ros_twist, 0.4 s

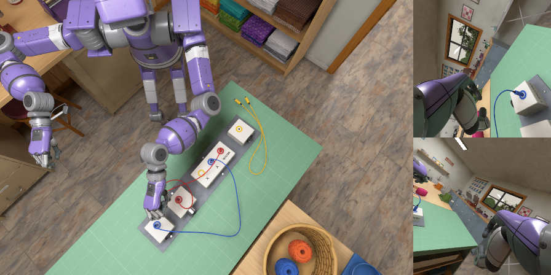R 541 -324 227, 53 0 -85, 85 0 53, 10, tips 18 29 107, 17 65 108, 7 43 74, -10 40 66. L 734 62 193, 48 35 -81, -83 48 -29, 10, tips 17 -29 106, 18 -65 108, 7 -44 74, -10 -40 66. Base. Camera 765 217 1066, -32 1 -95, 7 100 -1

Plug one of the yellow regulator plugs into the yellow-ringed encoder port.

right_twist: {linear: {x: 0.000, y: 0.000, z: 0.000}, angular: {x: 0.00, y: 0.00, z: 0.00}}
right_gripper: {position: 0.010}
right_thumb: {thumb_x: 0.000, thumb_y: 0.000, thumb_z: 0.000}
right_index: {index_x: 0.000, index_y: 0.000, index_z: 0.000}
right_middle: {middle_x: 0.000, middle_y: 0.000, middle_z: 0.000}
right_ring: {ring_x: 0.000, ring_y: 0.000, ring_z: 0.000}
left_twist: {linear: {x: -0.001, y: 0.000, z: 0.001}, angular: {x: 0.00, y: 0.00, z: 0.00}}
left_gripper: {position: 0.010}
left_thumb: {thumb_x: 0.000, thumb_y: 0.000, thumb_z: 0.000}
left_index: {index_x: 0.000, index_y: 0.000, index_z: 0.000}
left_middle: {middle_x: 0.000, middle_y: 0.000, middle_z: 0.000}
left_ring: {ring_x: 0.000, ring_y: 0.000, ring_z: 0.000}
cmd_vel: {linear: {x: -0.019, y: -0.026}, angular: {z: 0.479}}
